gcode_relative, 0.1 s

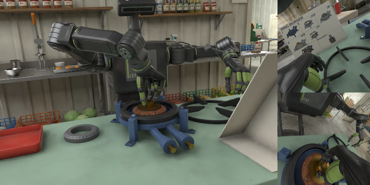R 461 -101 93, 1 0 -100, -61 79 -1, 24, tips 17 25 124, 23 63 125, 6 65 125, -10 41 58, -21 40 53. L 429 274 75, 15 -21 -97, -99 0 -15, 32, tips 15 -23 124, 21 -71 125, 4 -70 125, -12 -71 121, -27 -73 110. Base. Camera 1195 -368 325, -92 29 -25, 31 95 -5

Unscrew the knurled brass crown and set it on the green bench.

T1 G91 G1 X-0.4 Y-0.8 Z-0.1 A0.0 B0.2 C12.5 S9.3
